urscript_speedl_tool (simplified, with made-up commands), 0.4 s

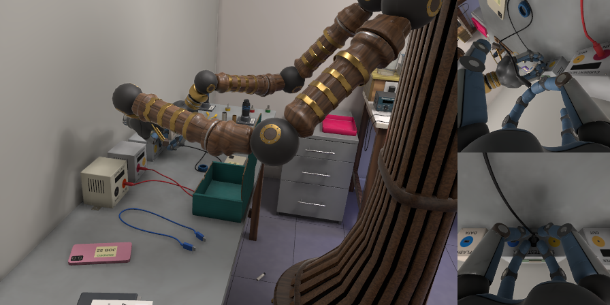R -197 611 1408, -49 87 9, -74 -35 -58, 27, tips 0 -24 179, 25 0 179, 1 22 178, -22 -1 178. L -203 489 1250, 15 57 81, -11 82 -56, 0, tips 0 7 163, 116 0 177, 0 -8 163, -116 0 177. Base. Camera 1465, 2 42 91, 100 -5 0

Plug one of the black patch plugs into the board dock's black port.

right: speedl(in_tool([0.003, -0.003, 0.009, 0.00, 0.00, 0.00]), a=5)
right: rq_move(216)
right: set_thumb([0.000, 0.000, 0.000])
right: set_index([0.000, 0.000, 0.000])
right: set_middle([0.001, 0.002, 0.003])
right: set_ring([-0.003, 0.002, 0.000])
left: speedl(in_tool([-0.001, 0.001, 0.000, 0.00, 0.00, 0.00]), a=5)
left: rq_move(255)
left: set_thumb([0.000, 0.000, 0.000])
left: set_index([0.000, 0.000, 0.000])
left: set_middle([0.000, 0.000, 0.000])
left: set_ring([0.000, 0.000, 0.000])
set_base([0.000, 0.000, 0.000])
